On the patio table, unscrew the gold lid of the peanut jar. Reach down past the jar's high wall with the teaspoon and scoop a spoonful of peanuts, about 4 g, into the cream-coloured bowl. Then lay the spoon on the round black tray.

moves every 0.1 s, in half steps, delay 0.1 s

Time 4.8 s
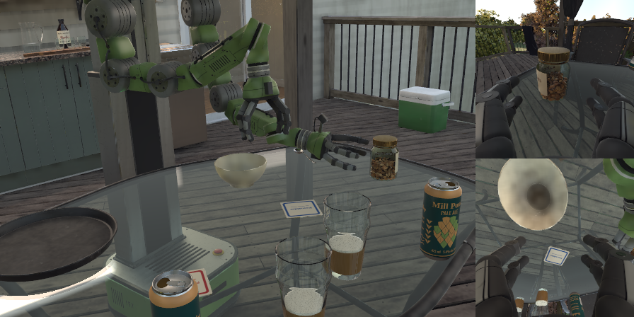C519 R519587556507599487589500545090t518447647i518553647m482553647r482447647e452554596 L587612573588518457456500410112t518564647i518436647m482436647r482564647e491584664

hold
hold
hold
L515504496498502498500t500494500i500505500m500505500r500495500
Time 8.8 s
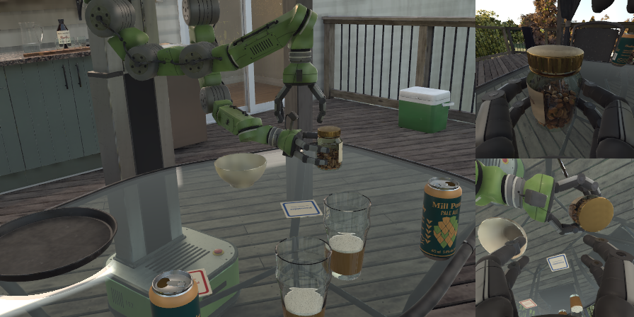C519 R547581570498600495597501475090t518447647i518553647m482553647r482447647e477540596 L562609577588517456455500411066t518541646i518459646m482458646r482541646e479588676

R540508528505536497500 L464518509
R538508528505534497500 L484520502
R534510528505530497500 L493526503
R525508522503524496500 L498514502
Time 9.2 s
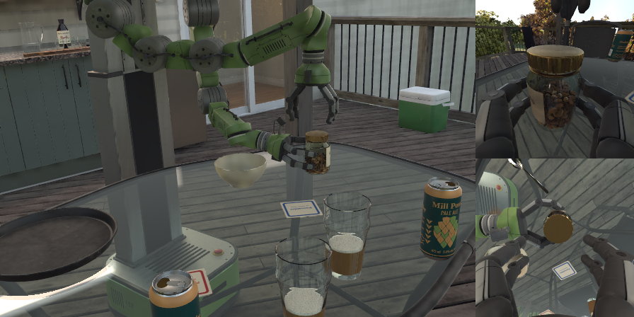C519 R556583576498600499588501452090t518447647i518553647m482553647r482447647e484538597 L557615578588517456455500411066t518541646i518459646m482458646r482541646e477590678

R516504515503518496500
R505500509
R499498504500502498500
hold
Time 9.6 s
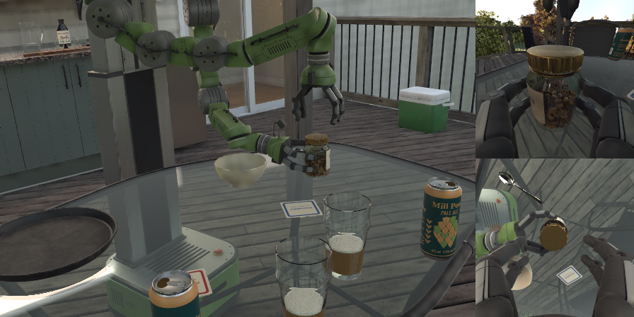C519 R558584578500600500583500445090t518447647i518553647m482553647r482447647e485538597 L557615578588517456455500411066t518541646i518459646m482458646r482541646e477590678

hold
hold
hold
R494498501
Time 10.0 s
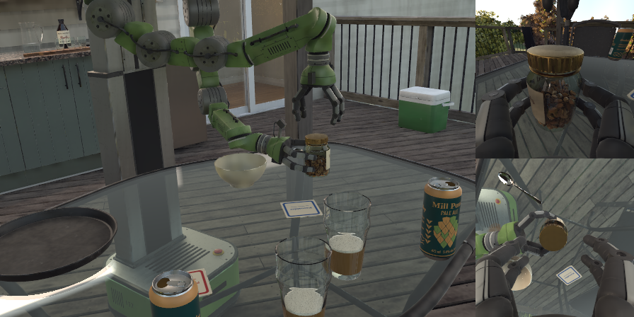C519 R558584578500600500583500445090t518447647i518553647m482553647r482447647e485538597 L557615578588517456455500411066t518541646i518459646m482458646r482541646e477590678

R494496501 L496494501
hold
hold
R496498501
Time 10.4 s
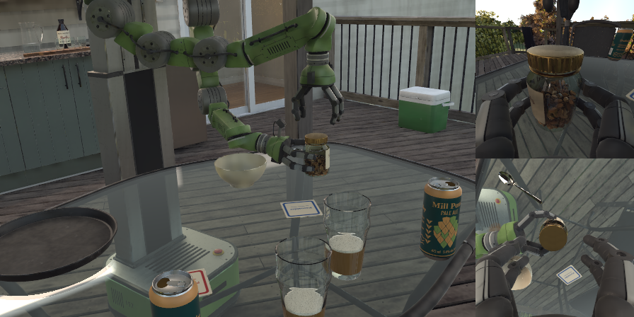C519 R558584578500600500583500445090t518447647i518553647m482553647r482447647e485538597 L557615578588517456455500411066t518541646i518459646m482458646r482541646e477590678

hold
R496506501t500507500i500495500m500495500r500505500
R496520501
R493532503i500495500m500495500r500505500
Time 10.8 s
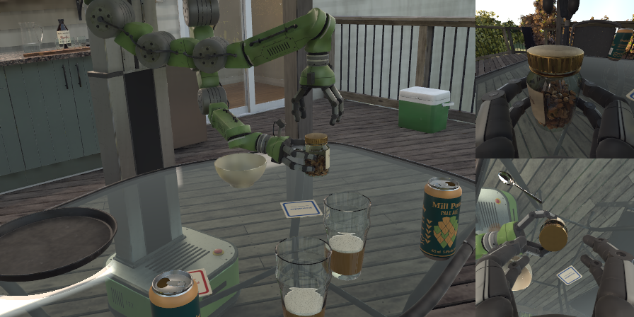C519 R558586578500600500583500445082t518452647i518550647m482550647r482450647e485539597 L557615578588517456455500411066t518541646i518459646m482458646r482541646e477590678

R493538503t500501500i500495500m500495500r500505500
R493538503i500495500m500495500r500505500
R495534503t500501500
R496530501t500502500
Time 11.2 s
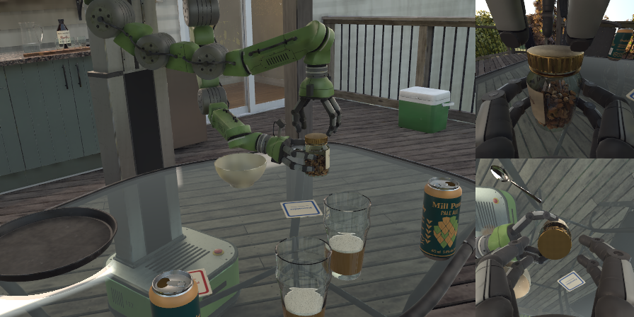C519 R557594578500600500583500445076t518453647i518545647m482545647r482455647e483544598 L557615578588517456455500411066t518541646i518459646m482458646r482541646e477590678

R496526501t500499500i500498500m500498500r500502500
R496520501t500505500i500490500m500490500r500510500
R498508502t500501500i500499500m500499500r500500501
Rt500502500i500502500m500502500r500498500
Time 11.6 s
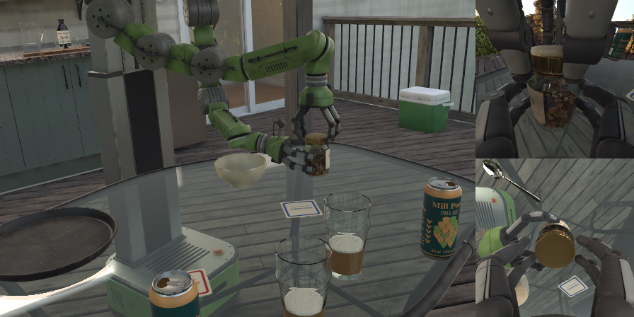C519 R557599578500600500583500445067t518456647i518539647m482539647r482461647e483546598 L557615578588517456455500411066t518541646i518459646m482458646r482541646e477590678

hold
Rt500505500i500495500m500495500r500505500
Ri500495500m500495500r500505500
Rt500505500i500495500m500495500
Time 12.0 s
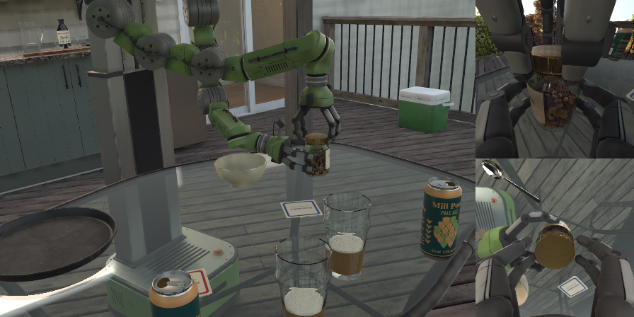C519 R557599578500600500583500445064t518460647i518539647m482539647r482460647e483546598 L557615578588517456455500411066t518541646i518459646m482458646r482541646e477590678

Rt500505500i500495500m500495500r500505500
Rt500505500i500495500m500495500r500505500
Rt500505500i500495500m500495500r500505500
Rt500505500i500495500m500495500r500505500
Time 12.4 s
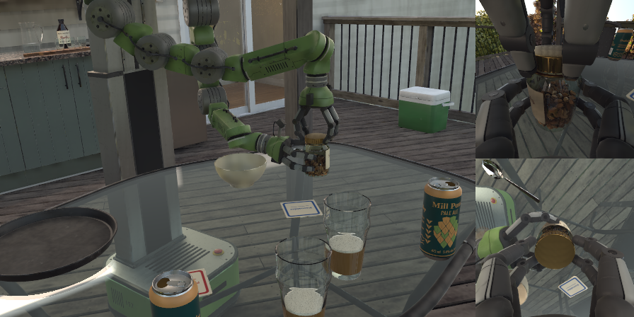C519 R557599578500600500583500445053t518465647i518534647m482535647r482465647e483546598 L557615578588517456455500411066t518541646i518459646m482458646r482541646e477590678

Rt500505500i500495500m500499500r500505500
Rt500501500i500498500m500498500r500502500
Rt500514497i500480495m500479495r500520495
Rt500526491i500462486m500461486r500538486
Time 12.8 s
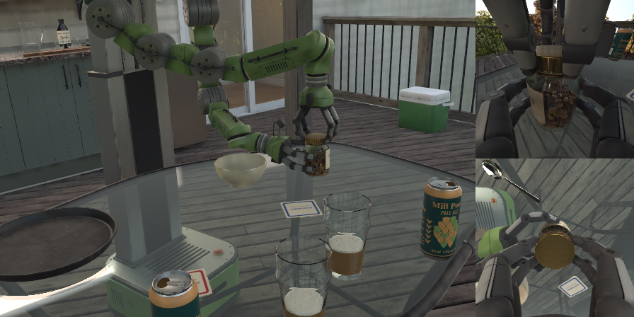C519 R557599578500600500583500445049t518468647i518533647m482533647r482467647e483546598 L557615578588517456455500411066t518541646i518459646m482458646r482541646e477590678

Rt500535485i500452476m500451476r500548476
Ri500453477m500453477
Rr500547477
R498496502500494500500t499532487r500546478
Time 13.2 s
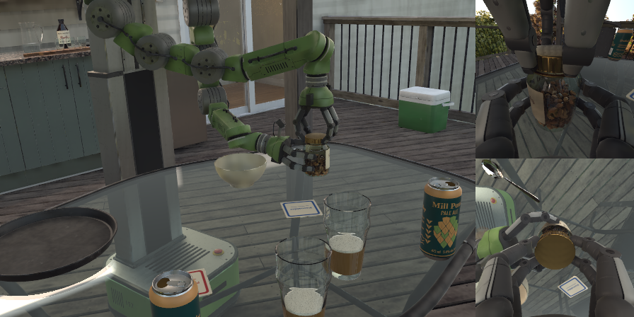C519 R557599578500600500583500445045t519470646i518532646m482532646r482469646e483546598 L557615578588517456455500411066t518541646i518459646m482458646r482541646e477590678

R498496502500482500500
R498496502500466500500
R496496501500450500500
R496496501500430500500
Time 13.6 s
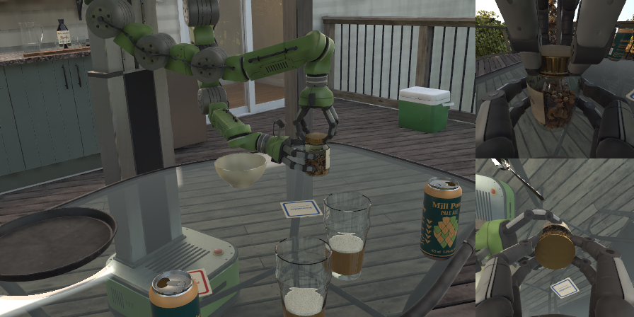C519 R557599578500600500594500466045t519470646i518532646m482532646r482469646e483546598 L557615578588517456455500411066t519541646i518459646m482458646r482541646e477590678

R498496500500412500500
R498496500500400500500
R498496502500398500500 L498498500
R496496501500398500500
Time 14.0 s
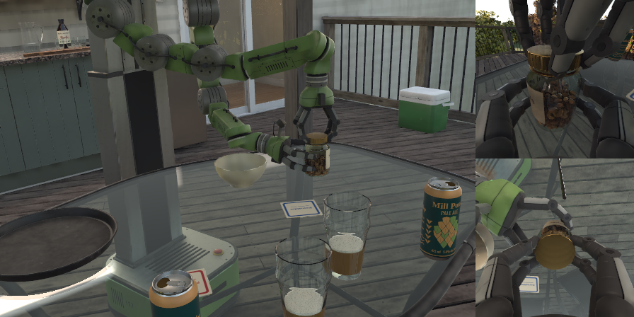C519 R557599578500600500594500535045t519470646i518532646m482532646r482469646e483544598 L557615578588517456455500411066t519541646i518459646m482458646r482541646e477590678

R498496502500398500500
R498496502500398500500
R498494502500398500500
R498494502500398500500
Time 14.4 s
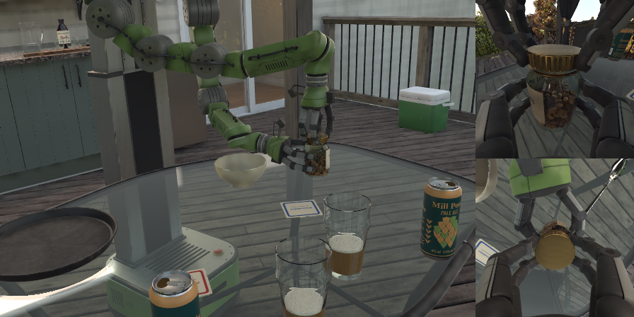C519 R557599578499600500544501590045t519470646i518532646m482532646r482469646e483542598 L557615578588517456455500411066t519541646i518458646m482458646r482541646e477590678

R498496502502396500500e500478498 Le501500496
R497496504502396500500
R497494504500398498500
R495496503500398498500
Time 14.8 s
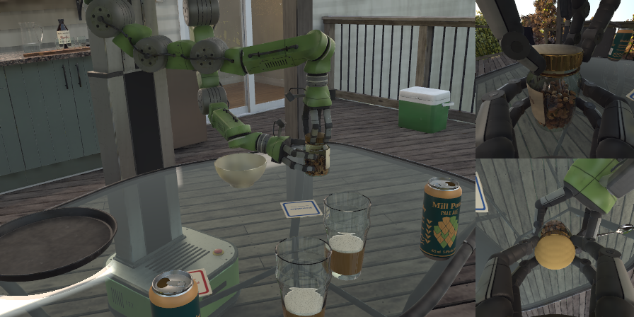C519 R557598578500600499468500595045t519470646i518532646m482532646r482469646e483539598 L557615578588517456455500411066t519541646i518458646m482458646r482540646e477590678

R495496503502398500500
R498496502502398500500
R498496502500398500500
R497496504500398500500
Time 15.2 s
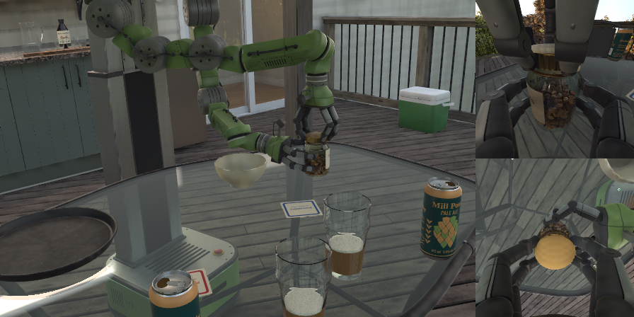C519 R557598578500600499412500547046t519470646i518532646m482532646r482469646e482536598 L557615578588517456455500411066t519541646i518458646m482458646r482541646e477590678

R495496503502398500500e502500498 Le501498496
R495496503502398500500
R496496501500398500500e500498498
R498496502500398500500e500498498
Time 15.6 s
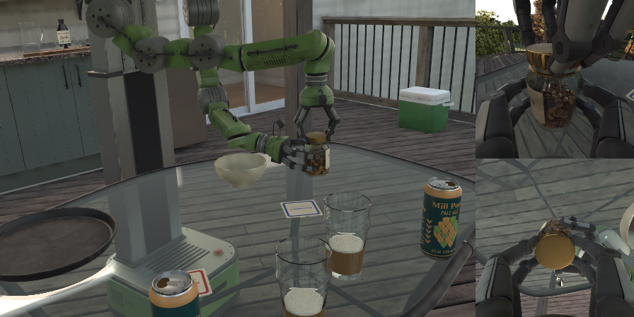C519 R557598578500600500404500472045t519470646i518532646m482532646r482469646e482536598 L557615578588517456455500411066t519541646i518458646m482458646r482541646e477590678

R498496502500398500500
R496494501500398500500e502498498
R496494501500398500500e500498498
R496496501502406500500e505504497 Le501496496
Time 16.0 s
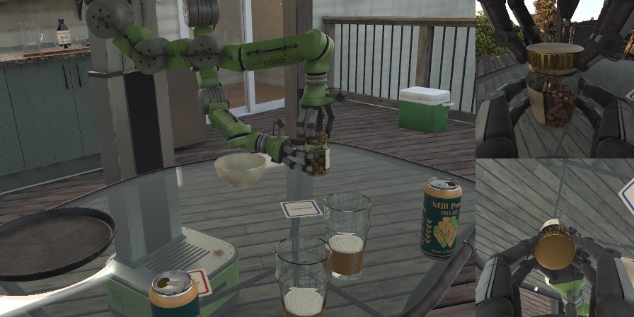C519 R557598578500600500450500414045t519470646i518532646m482532646r482469646e482536599 L557615578588517456455500411066t519541646i518459646m482458646r482541646e477590678

R498496502500424500500 Lt500461488i500551481m500552481r500450482
R496496501500450500500i501453477m501453477r501546478
R496486501500476500500
R496484499
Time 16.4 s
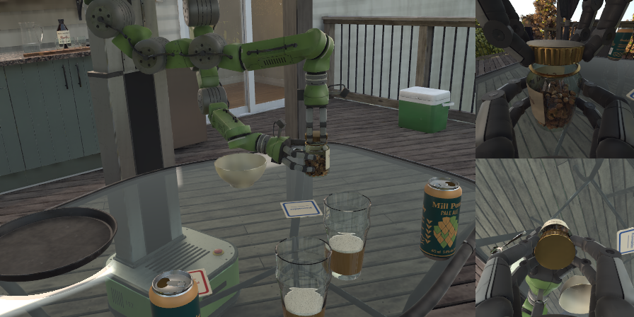C519 R557597578500600500487500401045t519470646i518532646m482532646r482469646e482535598 L557615578588517456455500411066t519541646i518458646m482458646r482540646e477590678

hold
R498496502
Ri501453477m501453477r501546478
Ri501453477m501453477r501546478
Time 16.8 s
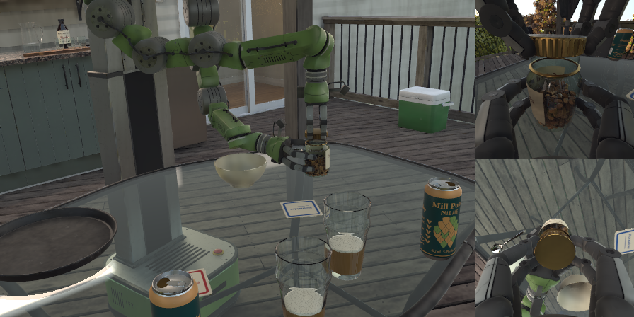C519 R557595578500600500487500401045t519470646i518532646m482532646r482469646e482535598 L557615578588517456455500411066t519541646i518458646m482458646r482540646e477590678

R496498501i501453477m501453477r501546478
Ri501453477m501453477r501546478
Ri501453476m501453476r501546478
Ri501453476m501453476r501546478
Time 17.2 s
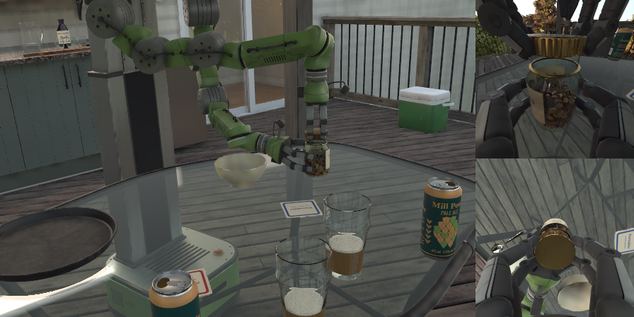C519 R557595578500600500487500401045t519470646i518532646m482532646r482469646e482535598 L557615578588517456455500411066t519541646i518458646m482458646r482540646e477590678

Ri501453477m501453477r501546478
Ri501453477m501453477r501546478
Ri501453477m501453477r501546478
Ri502453477m502453477r502546478
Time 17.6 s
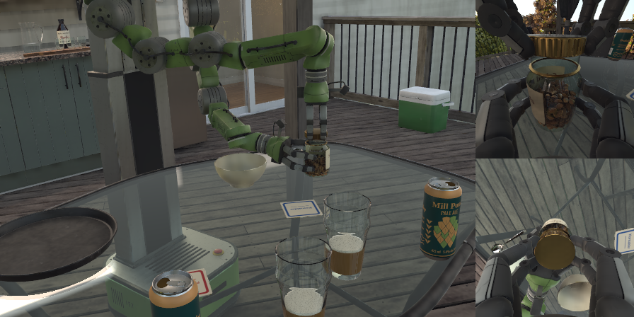C519 R557596578500600500487500401045t519470646i518531646m482532646r482469646e482535598 L557615578588517456455500411066t519541646i518458646m482458646r482540646e477590678

Ri502453477m502453477r502546478
Ri502453477m502453477r502546478
Ri502453477m502453477r502546478
Ri502453477m502453477r502546478
